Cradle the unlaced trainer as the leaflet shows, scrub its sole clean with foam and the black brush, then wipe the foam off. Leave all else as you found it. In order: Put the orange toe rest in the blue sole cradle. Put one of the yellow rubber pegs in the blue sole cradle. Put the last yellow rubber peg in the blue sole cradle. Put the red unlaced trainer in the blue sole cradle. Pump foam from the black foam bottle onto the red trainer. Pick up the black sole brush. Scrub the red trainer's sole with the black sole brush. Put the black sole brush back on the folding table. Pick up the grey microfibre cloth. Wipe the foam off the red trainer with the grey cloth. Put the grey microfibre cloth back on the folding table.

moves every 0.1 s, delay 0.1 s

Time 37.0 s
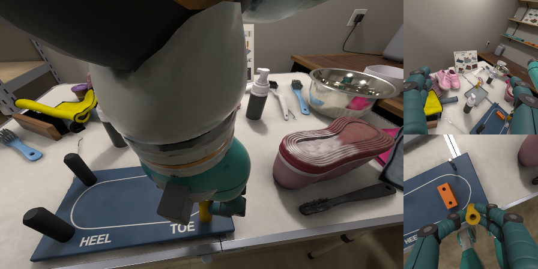C541 R499551273509597521597496476011t500487645i512514646m488515647e557480298 L402469301565519573575476439126t500575645i512426647m488426647e376513208 E494541

R500501500
R500500500
hold
hold
hold
R500500500
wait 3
Rt500515494m500486495
Rt500507497i500494498m500493498
R500501500t500499500i500501500m500501500
Rt500499500i500502500m500502500
Rt500498500i500503500m500503500
Rt500497500i500503500m500503500
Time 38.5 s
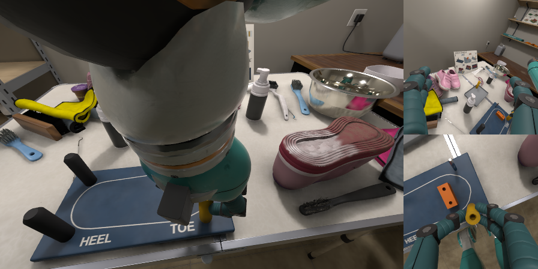C541 R499551273509597521597496476015t500485645i512516647m488517647e557480298 L402470301565519573575476439126t500575645i512426647m488426647e376513208 E494541

Rt500490500i500508500m500508500
Rt500485500i500514500m500513500
Rm500510500
hold
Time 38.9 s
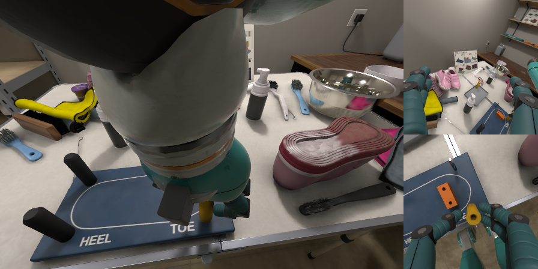C541 R499551273509597521597496476032t500475645i512524647m488525647e557480298 L402470301565519573575476439126t500575645i512426647m488426647e376513208 E494541

Rt500497500
hold
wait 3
R500493502
R499483505
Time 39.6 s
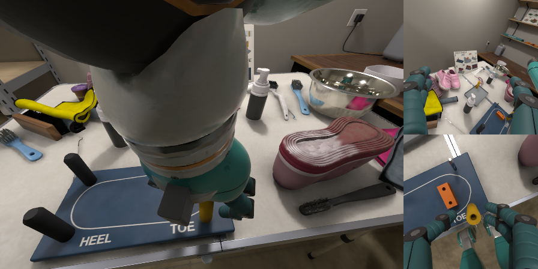C541 R499551273509597521597496476046t500468645i512531647m488531647e557480298 L402470301565519573575476439126t500575645i512426647m488426647e376513208 E494541

R499479519500499500500
R499482536500498500500
R498488548501497501500
R497495552501497501500
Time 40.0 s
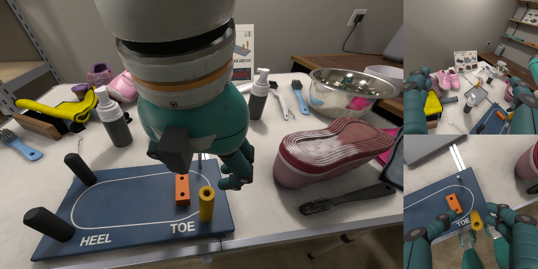C541 R499544281508597521597497477046t500468645i512531647m488531647e561473299 L402469301565519573575476439126t500575645i512426647m488426647e376513208 E494541

R497498553501497501500
R497498553501497501500
R497499553501497501500
R497500552501497501500
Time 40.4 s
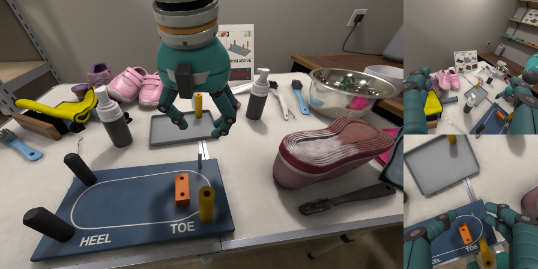C541 R497542305506597523598498482046t500468645i512531647m488531647e566469300 L402470301565519573575476439126t500575645i512426647m488426647e376513208 E494541

R498499553501496501500
R498498553502496501500
R497499552502497500500
R497499552501497500500
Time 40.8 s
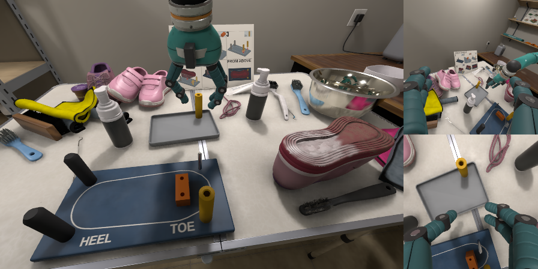C541 R497542328504597524599499487046t500468645i512531647m488531647e565468300 L402470301565519573576476439126t500575645i512426647m488426647e376513208 E494541

R497499545501497501500
R498499534
R499500520
R499500508501499500500
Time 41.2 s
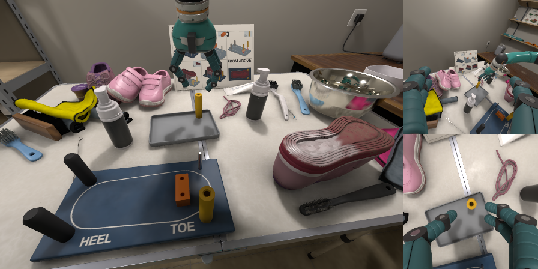C541 R496541348503597525600500490046t500468645i512531647m488531647e559468300 L402470301565519573576476439126t500575645i512426647m488426647e376513208 E494541

hold
hold
R500501500
R500509499501500500500
